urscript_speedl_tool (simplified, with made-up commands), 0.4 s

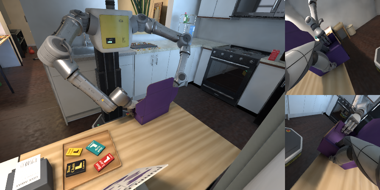R -32 571 651, -1 100 2, 76 -1 65, 4, tips 19 53 132, 25 73 135, 6 72 135, -12 71 131. L 165 564 802, -21 96 -17, 77 27 58, 14, tips 18 -46 133, 25 -76 135, 6 -78 134, -11 -77 131. Base. Camera 1397, 3 53 85, 100 -5 0

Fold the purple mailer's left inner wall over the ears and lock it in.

right: speedl(in_tool([-0.051, 0.004, -0.020, 0.00, 0.01, 0.09]), a=5)
right: rq_move(255)
right: set_thumb([0.000, 0.000, 0.000])
right: set_index([0.000, 0.000, 0.000])
right: set_middle([0.000, 0.000, 0.000])
right: set_ring([0.000, 0.000, 0.000])
left: speedl(in_tool([-0.073, 0.004, -0.009, -0.26, 0.00, 0.08]), a=5)
left: rq_move(255)
left: set_thumb([0.000, 0.000, 0.000])
left: set_index([0.000, 0.000, 0.000])
left: set_middle([0.000, 0.000, 0.000])
left: set_ring([0.000, 0.000, 0.000])
set_base([0.000, 0.000, 0.000])
